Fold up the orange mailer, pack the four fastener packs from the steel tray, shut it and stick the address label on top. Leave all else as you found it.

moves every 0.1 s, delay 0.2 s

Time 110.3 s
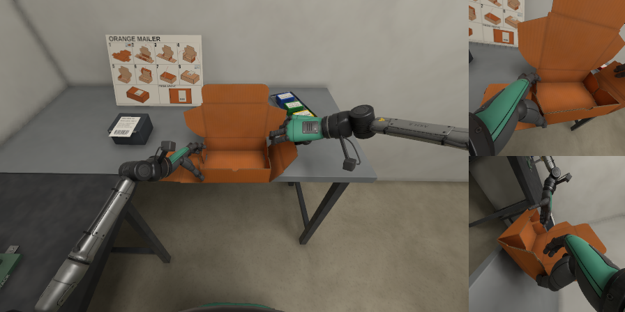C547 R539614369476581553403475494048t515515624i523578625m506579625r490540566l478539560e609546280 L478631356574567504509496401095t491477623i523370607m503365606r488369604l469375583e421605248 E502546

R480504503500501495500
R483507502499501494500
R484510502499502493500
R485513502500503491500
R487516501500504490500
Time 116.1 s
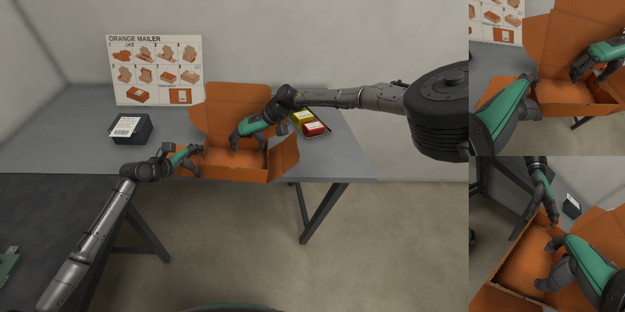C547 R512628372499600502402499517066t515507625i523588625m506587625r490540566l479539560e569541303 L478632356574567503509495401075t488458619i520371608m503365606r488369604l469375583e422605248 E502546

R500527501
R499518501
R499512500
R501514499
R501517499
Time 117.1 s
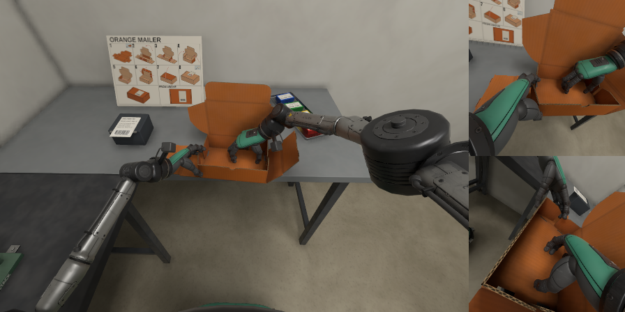C547 R511640374499600502402498517066t515505624i524585625m506586625r490540566l479539560e561557303 L478632356574567503509495401074t488457619i520370607m503365606r488369604l469375583e421605249 E502546

Rm500503501 Lt494521500i501500500m500500501
Ri499505500 Lt492532499i501500500m500500501
Rt499502500 Lt493530499i500500499m500500499
Ri499505500 Lt495530495i499500500m500500499
Ri499506500 Lt499526495
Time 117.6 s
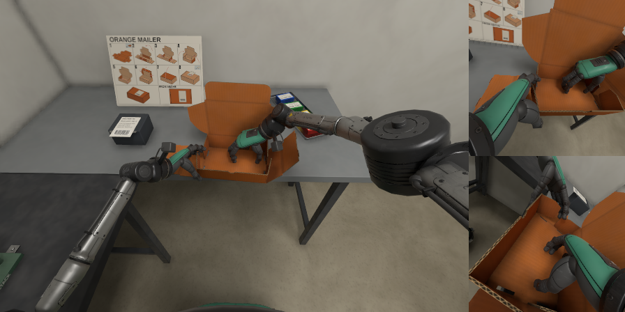C547 R511640374498600502402498517066t515506624i524586625m507587625r490540566l479539560e561557303 L478632356574567503509495401096t482479619i521370607m503365607r488369604l469375583e421605249 E502546

Rt499502501m500503501 Lt501516498
Lm500501501
Rt499503501
Ri498506500
Ri498507500
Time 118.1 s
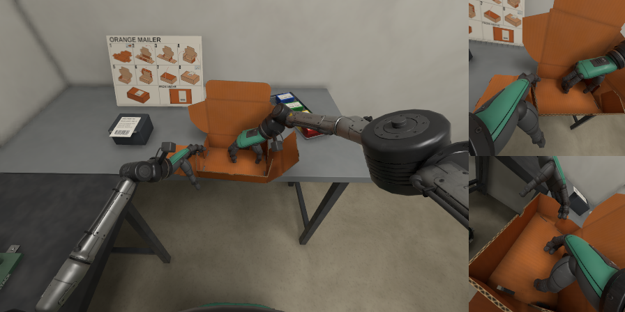C547 R511640374498600502402498517065t515506624i524586625m507587625r490540566l479539560e561557303 L478632356574567503509495401096t480506616i521370607m503365606r488369604l469375583e421605249 E502546

hold
Rt498502500
Lt500501500
hold
L500500505
L500497508498499499500
Rm499503500 L500495511
L500496513
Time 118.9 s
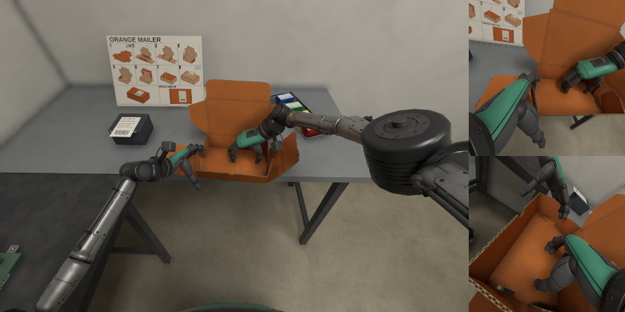C547 R511640374498600502402498517066t515506624i523588626m507587625r490540566l479539560e561557303 L478631357574567503509494401096t481507616i521370607m503365606r488369604l469375583e421605249 E502546

L501498514
Ri500504500 L501500515499501500500
Rm500502501 L501502516m501500500
Rm500501501 L501503516498501500500m501500500
L501505515t499503498
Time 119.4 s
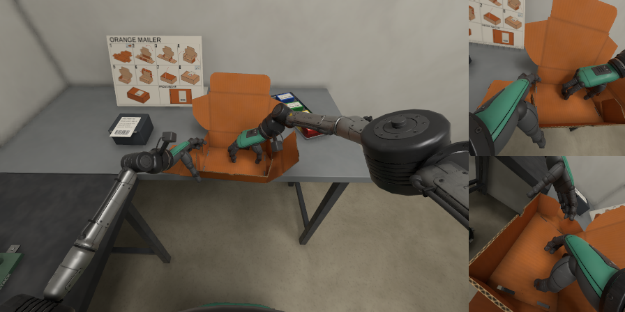C547 R511640374498600502402498517067t515506624i523588626m506589625r490540566l479539560e561557303 L478629362575567503509494401096t481507616i522371608m502365606r488369604l469375583e422605254 E502546

L501507514497500500500t498503498
Rt498502500m501500500 L501510510t499501499
Ri500504499 L501510507t500498500
Rm501500501 Lt500497501m501503502
Ri500503499 L502507504m502505504
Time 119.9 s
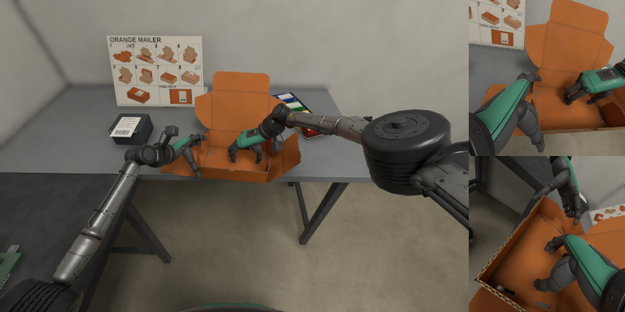C547 R511640374498600503402498518067t515506624i523588626m506589625r490540566l479539560e561557303 L478629366574567502509493401096t479511613i524371608m501362604r488369604l469375583e424604259 E502546

hold
Rt497504500i500503500m500500501
hold
Ri501501501m500500502 L500504503501504499500t500499500i498500499m501503502
Rt497505501 L496502503507508500500t500501500i500500499m500500501
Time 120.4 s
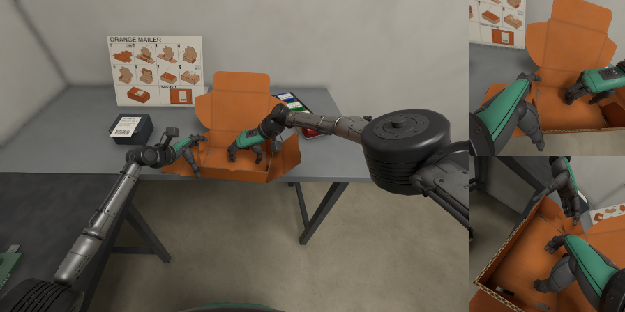C547 R511641374499600503402498518069t515505624i523589624m506588625r490540566l479539560e561557303 L478630367574567502510493401096t479510614i523371608m501362603r488369604l469375583e425604260 E502546

L493497505510510500500i500498499m501500500
Rt497506501 L492488506508509500500t500502499
Ri500500501 L490484508504507499500t499503498i500498499m501500500
Rt499507500i500498500m499497500l500500499 L486484512500505500500t501504499m500501500
Rt500514499i500493500m499493499r500500497l501500497 L480491518498504500500t513511500i499500499m501504502
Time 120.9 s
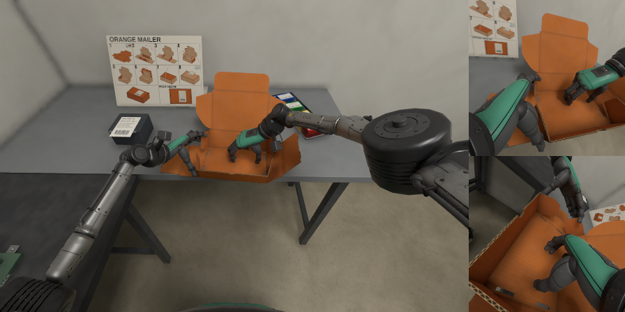C547 R511640374499600503402498518068t516505625i524589625m507587625r490540566l479539560e561556303 L476628367574567502499504400096t479511614i523370607m501362603r488369604l469375583e422602260 E502546

Rt500524498i499488500m499488499 L474497522498503500500t521518497i498501500m502506504
Rt501529497i499485500m500487498r500500497 L476502519499503500500t526521492m502506504
Rt500522498i499487500m500496499r500500497l501500497 L487503512t520514493m502504503
Rt500513499i499490500m500503500 Lt513507496
Rt500504500i499492500m500507501r500500497 Lt508502499
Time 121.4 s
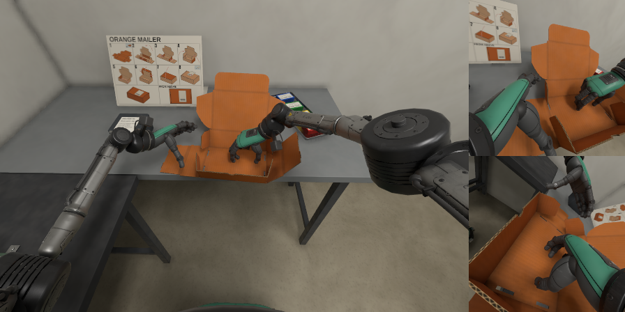C547 R511640374499600502402499518056t515512624i524589625m506575624r490540563l479539557e561557302 L465623374575566496491504400096t503533608i522370607m503368607r488369604l469375583e418597268 E502546

Rt500499501i499494501m500506502r500500497l500500498 Lt505501499
Rt500496501i500496501m500505501 L500502503t503500500m500501500
Rt500495501r499501498l500501499 L500502503499500500500t502500500
Rt500494501i500498500m500504500r499502500 L503504507496500500500
Rt500493501r500501502l500501501 L509509513491499501500
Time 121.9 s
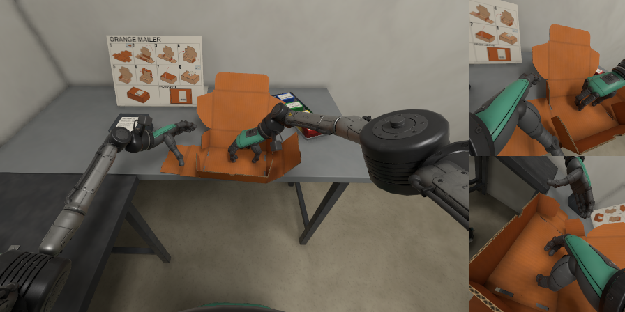C547 R511640374499600502402498518054t515516624i524588625m506583625r491540559l479539554e561557302 L465624374574567496491504400096t514536606i521370607m504369608r488369604l469375583e419597269 E502546

Rr500500503l500500502 L515510515490499501500
Ri500499500l500500503 L518507509
Rt500493500r500500502 L519504502
Rr500500502l500500502 L520503499
Rm500502501 L517502499499500500500
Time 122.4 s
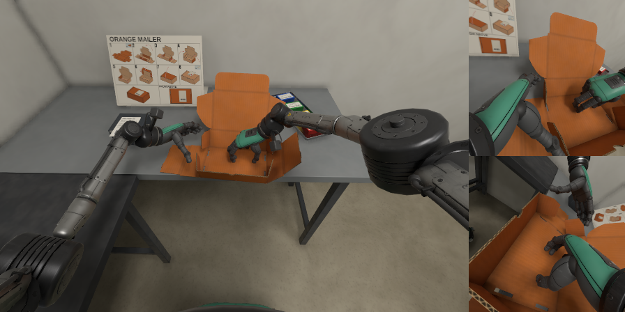C547 R511640374499600502402499518056t515515624i524587625m506585625r490541562l479540556e561557302 L471626377574566489492494401096t515536606i521370607m504370608r488369604l469375583e422595275 E502546

Rr500499502 L511502499498500500500
Rt500493501 L505504496497500501500
Rl501499501 L501504494497500501500
L500504491497501500500
L499503488i498501501
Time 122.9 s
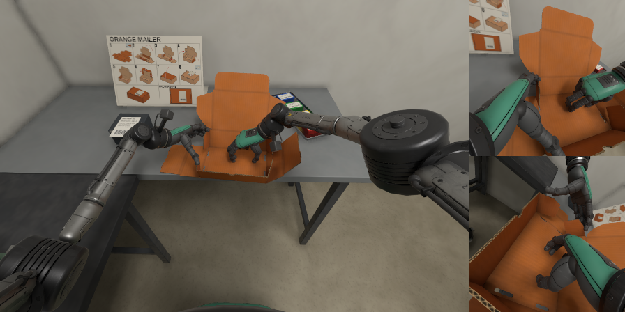C547 R511640374499600502402498518056t515515623i524587625m506585625r490540564l478540557e561557302 L477626375574566488492492401096t515536606i522370606m504369608r488369604l469375583e424596274 E502546

L499504485498500500500
L498505485497500500500i497502502m501501501
L499507487498500500500
Rt500492501 L500510490500499500500i496503502
L502513493502497500500
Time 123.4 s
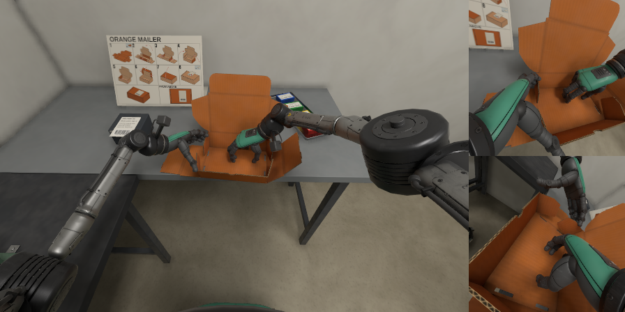C547 R511640374499600503402498518056t515515624i524587625m506585625r490540564l479539558e561557302 L476627368574566487492490401096t515536606i523369606m503369607r488369604l469375583e421598268 E502546

L503515497503495500500
L504514500502496500500i495502501m501502502
L502511501500498500500
L501508502i492502501
Lm502503502
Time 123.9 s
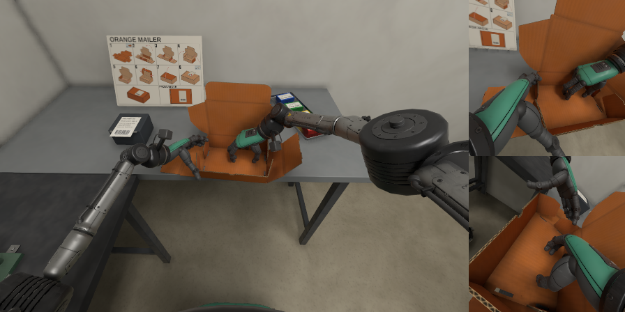C547 R511640374499600503402499518056t515515624i524587625m506585625r490540564l479539558e561557303 L477630365574567496497496400096t515536606i525370607m503368608r488369604l469375583e420602261 E502546

Li491502501
Lt496497504i491502500
Lt497492507i494501500
Lt497488509
Lt495492506
Lt495491505
Lt495491505
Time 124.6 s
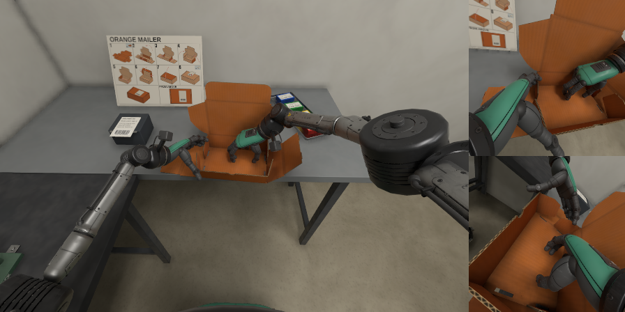C547 R511640374499600503402499518056t515515624i524587625m506585625r490540564l479539558e561557303 L477631365574567496498497400096t512530612i525370607m503368608r488369604l469375583e421602260 E502546

Lt495490505i496501501
Lt495493503
Lt493494502
Lt492495500i495501500
hold
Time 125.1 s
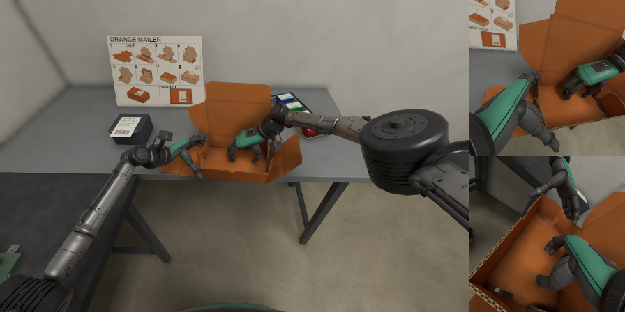C547 R511640374499600503402499518056t515515624i524587625m506585625r490540564l479539558e561557303 L477631365574567496498497400096t505518619i526370607m504368608r488369604l469375583e421602260 E502546

Lt493494500i496501500
Lt495497500
Lt495501499
Lt498499500
Lt501493502
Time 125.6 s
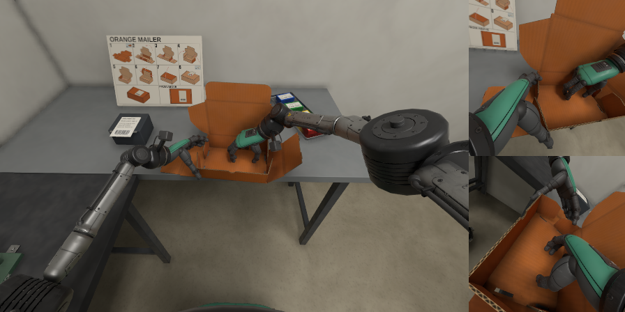C547 R511640374499600503402499518056t515515624i524587625m506585625r490540564l479539558e561557303 L477631365574567496498497400096t494511619i526370607m504368608r488369604l469375583e421602260 E502546

Lt503487504i497501501
Lt503487504
Lt502493503
Lt502499501i495501501
Lt502504500m502502501
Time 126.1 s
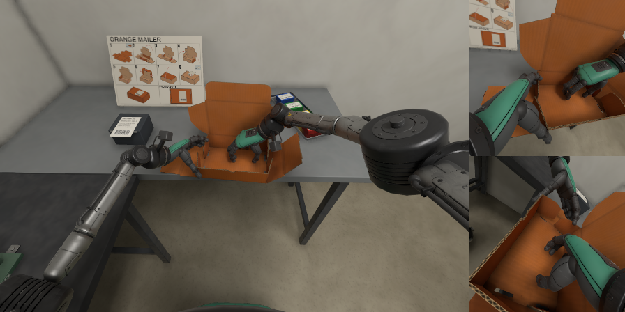C547 R511640374499600503402499518056t515515624i524587625m506585625r490540564l479539558e561557303 L477631365574567496498496400096t493503621i527370607m505368608r488369604l469375583e421602260 E502546

Lt503505499i496500500m501501501
hold
hold
hold
L501506503
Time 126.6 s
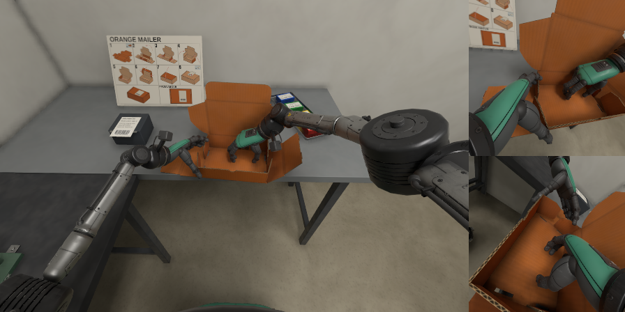C547 R511640374499600503402499518056t515515624i524587625m506585625r490540564l479539558e561557303 L477631365574567496498496400096t495506621i527370607m505368608r488369604l469375583e421602260 E502546

L501508504
L502509505
R504517497 L502509505
R505510496
R505501495
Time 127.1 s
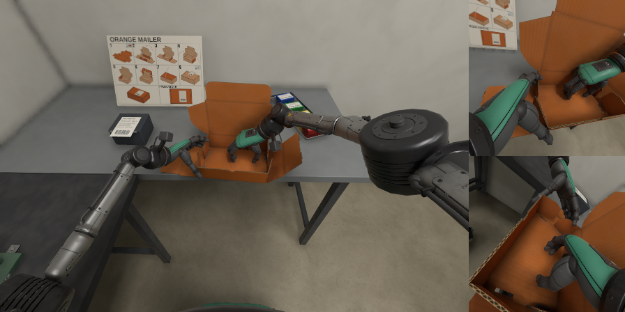C547 R511640374499600503402499518056t515515624i524587625m506585625r490540564l479539558e561557303 L477632365574567496498497400096t496507621i529370607m504368608r488369604l469375583e421602261 E502546

R505490494499500500500 L502506503
R504478495
R503465497t500498500i500501501r500500502l500500501 Lt501497501
R501460498 Lt501495502i496500500m502504502
R501471500i500501500l500500501 Lt501493502
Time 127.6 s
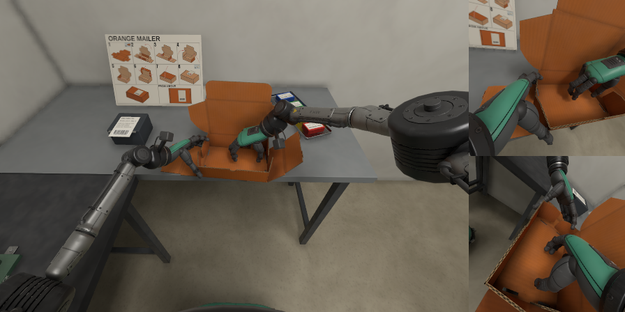C547 R512635371499600502402499518064t515507625i524586625m506587626r490540565l479539558e568550302 L476632365574567496498497400096t496507621i530370607m504367607r488369604l469375583e421602259 E502546

hold
Lt500496501
R500500501 L500500501500500500500
hold
R500500500
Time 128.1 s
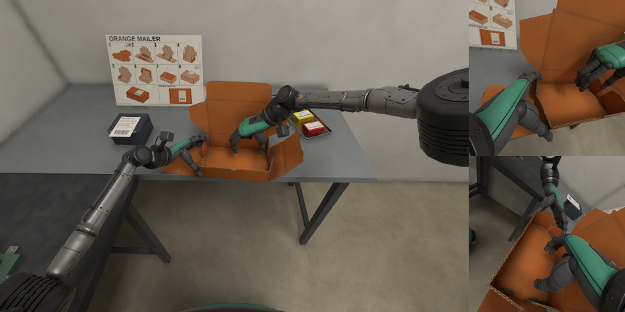C547 R512625371499600502402499517066t515506625i524588625m506587626r490540566l479539559e572542302 L477632365574567496498496400096t496502622i530370606m504366607r488369604l469375583e421602260 E502546

hold
hold
R510485497506500502500 L501502498498500500500
R519470495511500504500 L501502497
R525460493514500505500 L501503496497500500500
R525463491513499505500 L502503496t501497501
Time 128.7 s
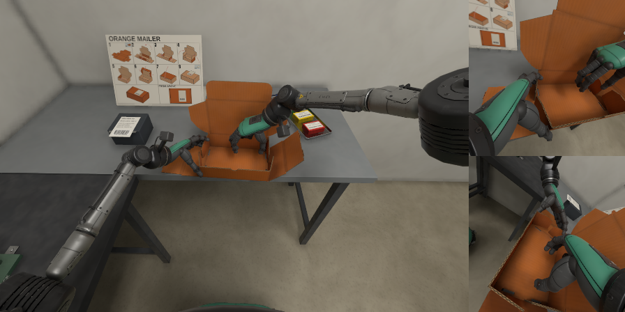C547 R512625370499600503402499517066t515506625i524588625m506587626r490540566l479539559e575540301 L477632365574567496498497400096t495501622i529371607m504367607r488369604l469375583e421602260 E502546

R531469490514499505500 L501503497497501500500t501495501
R538478488515499506500 Lt501494502
R545491487514499506500 Lt500493501
R548501487512499505500 Lt500495501i495501501
R548507487510499505500
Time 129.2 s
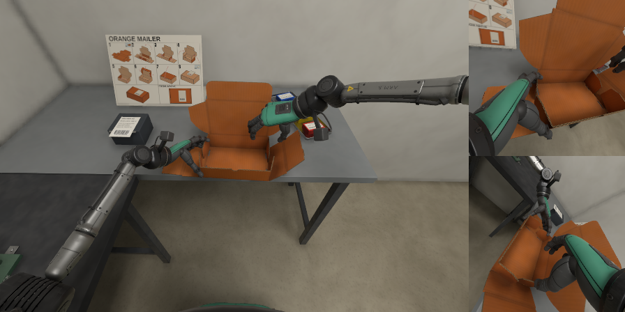C547 R528606367490595530402485515066t515506625i524588625m506587626r490540566l479539559e600530289 L477632364574567495497495400096t496499623i530369606m504366606r488369604l469375583e421602260 E502546

R547508488510500505500
R547509488510500505500
R547510488510500504500
R542513489509500504500
R534517491508500503500
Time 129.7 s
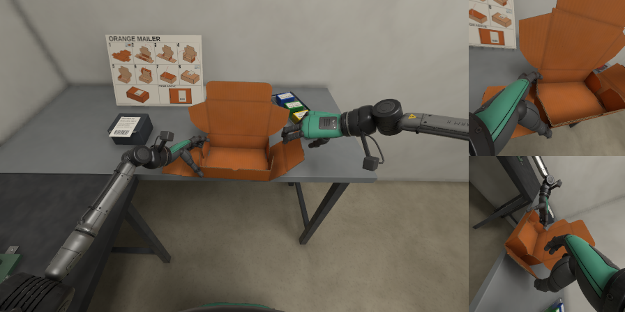C547 R552608361483586548404475510066t515506625i524588625m506587626r490540566l479539559e618541269 L477632364574567495497495400096t495497623i530369606m504366606r488369604l469375583e421602260 E502546

R518524494506500502500
R505528497504501501500
R496530500
R495529500502501500500
R497518500
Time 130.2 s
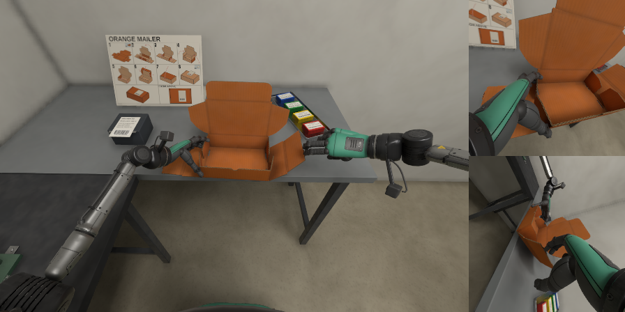C547 R566615357480579558405470507065t515506625i523586625m506587626r490540566l479539559e622549259 L477632364574567495497495400096t495497623i530369606m504366606r488369604l469375583e420602260 E502546

hold
R500500501
hold
hold
hold
R508499503500499500500
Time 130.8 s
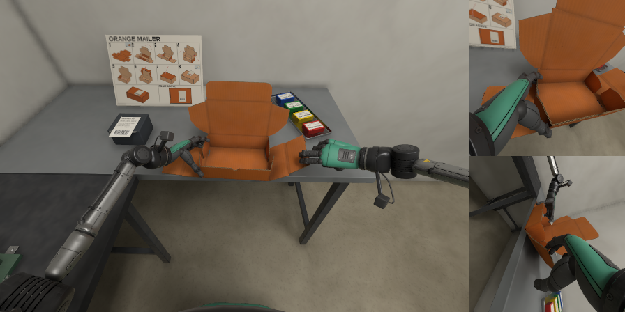C547 R565625357480577560405470508066t515506625i524588625m506587626r490540566l479539559e621553260 L477632364574567495497495400096t495497623i530369606m504366606r488369604l469375583e421602260 E502546

R517499505500497500500
R523498507500497500500
R521500507499497500500
R515506508499498499500
R509514508
R504519508500501498500
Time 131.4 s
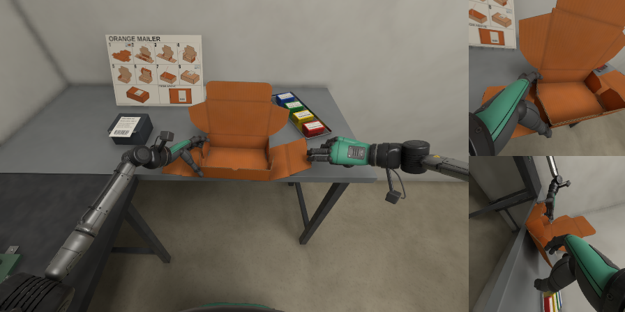C547 R571624359478577560405470505066t515506625i524588625m506587626r490540566l479539559e621553261 L477632364574567495497495400096t495497623i530369606m504366606r488369604l469375583e421602260 E502546

R500519508500502498500
R499513505
Ri500499500
R500500500500500499500
R500500500
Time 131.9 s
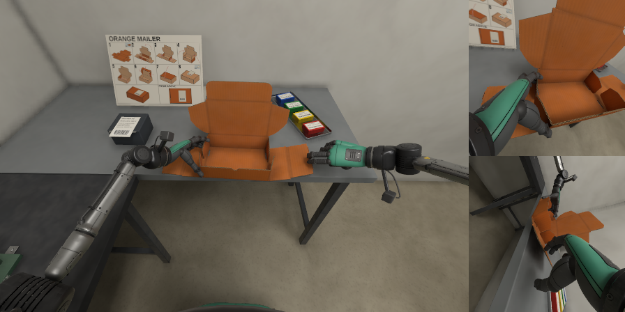C547 R574632363480578559404472505066t515506625i524588625m506587626r490540566l479539559e617557266 L477632364574567495497495400096t495497623i530369606m504366606r488369604l469375583e421602260 E502546

hold
R504500500
R512500499499502498500
R519499499499503496500
R522499498499503495500
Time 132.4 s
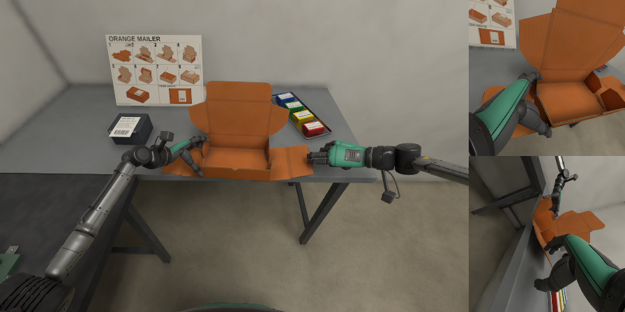C547 R575632363481578559404473505066t515506625i524588625m506587626r490540566l479539559e617557266 L477632364574567495497495400096t495497623i530369606m504366606r488369604l469375583e421602260 E502546

R518503498499503495500
R511510499498504494500
R504515500498505493500
R499518500498505493500
R498514500499504495500e498498505
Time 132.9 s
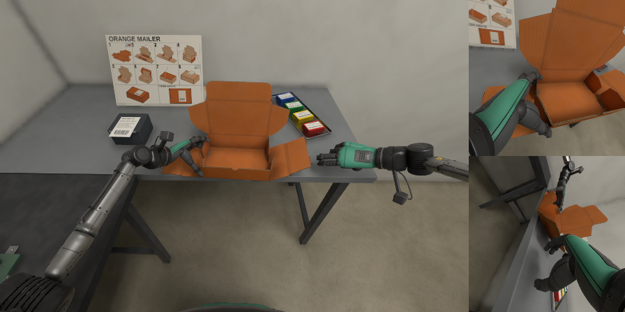C547 R584633362491581558403481511066t515506625i524587625m506587626r490540566l479539559e619555264 L477632364574567495497495400096t495496623i530369606m504366606r488369604l469375583e421602260 E502546

R498508500
hold
hold
hold
hold
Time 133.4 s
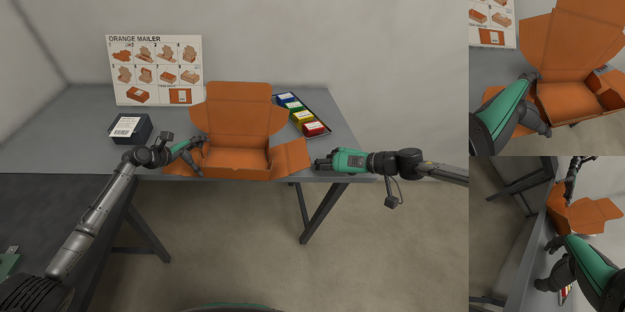C547 R584639362499582557402488517066t515506625i524587625m506587626r490540566l479539559e618554265 L477632364574567495497495400096t495497623i530369606m504366606r488369604l469375583e421602260 E502546

hold
R501500500
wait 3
R487500501500499501500t500504500i500495500m500495500 L501503499497499499500
R473500501501498502500 L502502499497497499500
R465499501501497504500i500495500m500495500 L503502499496497499500
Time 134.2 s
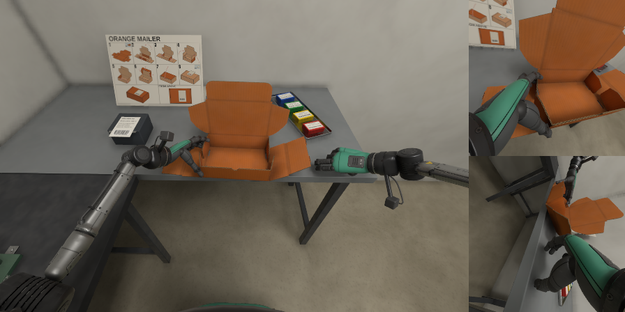C547 R584639362499582557402488517066t515506625i524587625m506587626r490540566l479539559e618554265 L477632364574567495497495400096t495497623i530369606m504366606r488369604l469375583e421602260 E502546

R468497501501497505500t500504500i500495500m500495500 L503502499496497499500
R470494503501496506500 L503501499496497499500
R473491504502495506500t500504500 L503501499496497499500
R475487504501495506500i500498500m500497499
R477484504501496505500t501513498i500493499m500493498r500500498l500501498
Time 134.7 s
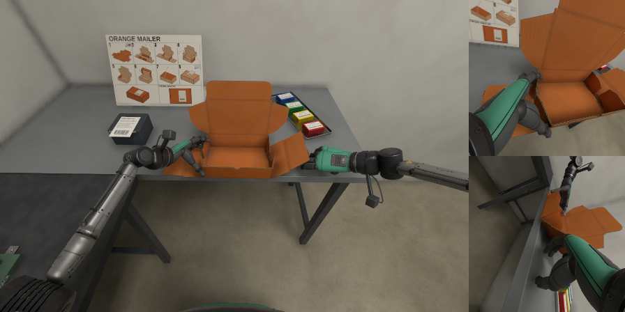C547 R568637363490581558403480511052t515512625i524579625m506579626r490540566l479539559e616557267 L478632364575566497503492400096t494496623i531370606m504366606r488369604l469375583e421602259 E502546

R479482504500497504500t500501500i500501500m500501500r499500500l500500501
R480482503500497503500i500502500l500500501
R480482503499497501500m500506501r500500501
R481482504499497500500
R481482505499498500500
